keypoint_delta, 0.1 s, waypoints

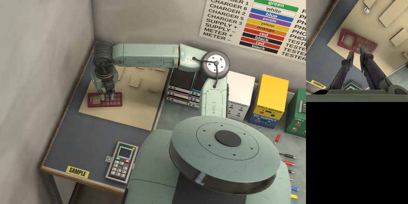R -96 1454 888, 0 100 -1, 89 0 46, 17. Base. Camera 1525, 5 86 51, 100 -5 0

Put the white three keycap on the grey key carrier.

R491500532495500516503500489 B499500500
